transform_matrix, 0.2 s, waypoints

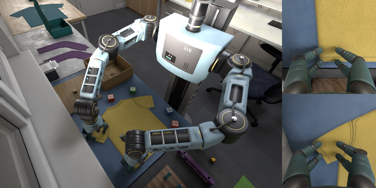R 599 -89 24, 0 0 -100, -99 12 0, 35, tips 19 -26 131, 19 26 131, -19 26 131, -19 -26 131. L 563 140 24, 0 0 -100, -99 12 0, 30, tips 19 23 131, 19 -23 131, -19 -23 131, -19 24 131. Base. Camera 690 259 716, -48 -41 -78, -69 73 4
right matrix: -0.117 -0.993 0.000 0.599 -0.993 0.117 0.002 -0.089 -0.002 0.001 -1.000 0.024; gripper: 0.035; thumb: 0.019 -0.026 0.131; index: 0.019 0.026 0.131; middle: -0.019 0.026 0.131; ring: -0.019 -0.026 0.131
left matrix: -0.118 -0.993 -0.001 0.563 -0.993 0.118 0.001 0.140 -0.001 0.001 -1.000 0.024; gripper: 0.030; thumb: 0.019 0.023 0.131; index: 0.019 -0.023 0.131; middle: -0.019 -0.023 0.131; ring: -0.019 0.024 0.131
base: 0.000 0.000 0.000

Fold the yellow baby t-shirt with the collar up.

right matrix: -0.117 -0.993 0.000 0.599 -0.993 0.117 0.002 -0.090 -0.002 0.000 -1.000 0.017; gripper: 0.036
left matrix: -0.118 -0.993 -0.001 0.564 -0.993 0.118 0.000 0.139 0.000 0.001 -1.000 0.017; gripper: 0.031; ring: -0.019 0.023 0.131
